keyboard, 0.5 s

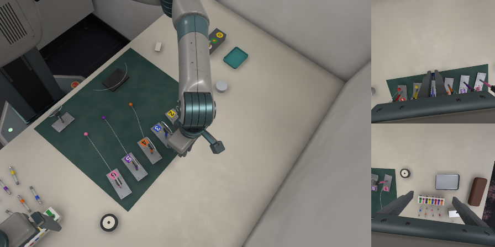R -285 720 9, 0 100 0, -69 0 -72, 128. L 73 795 284, -1 100 0, -63 -1 -77, 11. Camera 869, 8 90 42, 100 -9 0

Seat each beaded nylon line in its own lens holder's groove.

L> a18 f25 w19 x1
